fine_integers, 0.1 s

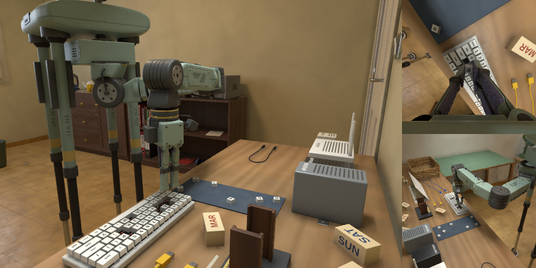R 671 -66 807, -1 0 -100, 99 -13 -1, 15. Base. Camera 1181 -395 1061, -74 63 -23, 65 76 0
67106,-6594,80710,-23510,-20711,45,1507,0,0,0

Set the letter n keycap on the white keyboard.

67766,-12403,80515,-20597,-23743,31,970,-3,0,0
